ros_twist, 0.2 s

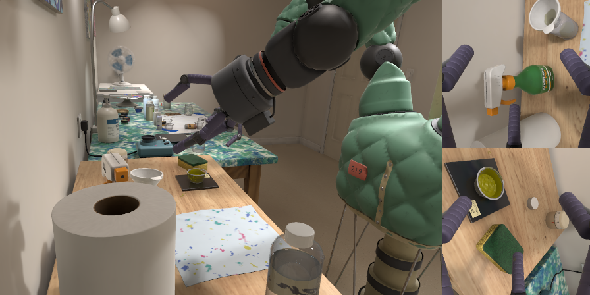R 524 -292 132, 78 34 -53, 49 21 85, 95. L 713 123 256, 60 -55 -58, -80 -42 -42, 94. Camera 821 607 372, -32 -90 -28, -94 32 5

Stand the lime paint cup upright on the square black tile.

finished: true
